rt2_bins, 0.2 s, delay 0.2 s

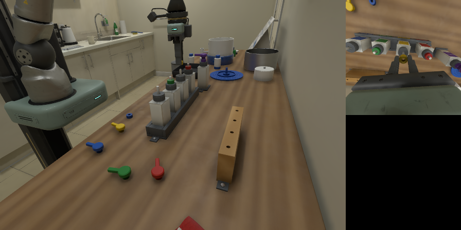R 498 194 184, 0 0 -100, -17 99 0, 23. Base. Camera 730 -422 330, -35 80 -49, 93 37 -7

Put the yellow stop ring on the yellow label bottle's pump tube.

0 128 128 123 128 128 128 210 128 128 128
